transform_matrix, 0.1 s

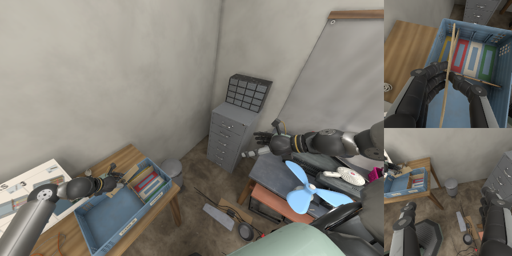R 401 -394 406, 68 38 -63, 43 -90 -8, 126, tips 0 -75 145, 23 74 147, 0 74 147, -23 74 147. L 589 213 156, 47 -34 -81, -72 -69 -12, 0, tips 0 8 144, 23 -7 147, 0 -7 146, -23 -7 147. Base. Camera 134 -29 816, 72 -25 -64, -33 -94 0
right matrix: 0.591 0.434 0.680 0.401 0.218 -0.898 0.383 -0.394 0.776 -0.079 -0.625 0.406; gripper: 0.126; thumb: 0.000 -0.075 0.145; index: 0.023 0.074 0.147; middle: 0.000 0.074 0.147; ring: -0.023 0.074 0.147
left matrix: 0.516 -0.718 0.468 0.589 -0.643 -0.685 -0.343 0.213 0.567 -0.124 -0.815 0.156; gripper: 0.000; thumb: 0.000 0.008 0.144; index: 0.023 -0.007 0.147; middle: 0.000 -0.007 0.146; ring: -0.023 -0.007 0.147
base: 0.000 0.000 0.000

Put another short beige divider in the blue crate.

right matrix: 0.591 0.434 0.680 0.401 0.217 -0.897 0.384 -0.395 0.777 -0.080 -0.625 0.406
left matrix: 0.463 -0.788 0.405 0.596 -0.717 -0.602 -0.352 0.149 0.521 -0.127 -0.844 0.148; thumb: 0.000 -0.014 0.131; index: 0.023 0.009 0.139; middle: 0.000 0.006 0.141; ring: -0.023 0.008 0.140
